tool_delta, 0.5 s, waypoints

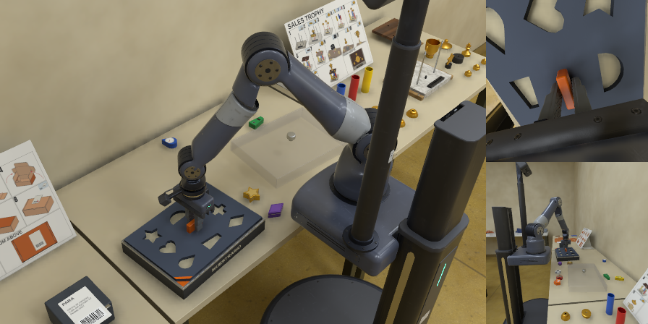R -105 1162 1088, 0 100 0, -76 0 65, 19. Base. Camera 1232, 2 65 76, 100 -2 0

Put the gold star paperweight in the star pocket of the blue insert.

R500500500500500500547 B500500500
